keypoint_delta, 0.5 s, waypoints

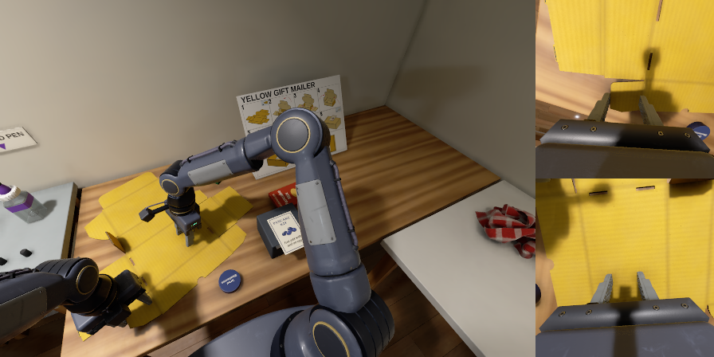R -248 617 342, -16 97 -16, -71 0 70, 44. L -309 597 141, 5 100 5, 70 -7 71, 52. Base. Camera 633, 0 73 69, 100 0 0

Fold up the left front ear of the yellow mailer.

R501512499504500497497500503 L521471522501498502507501508 B500500500
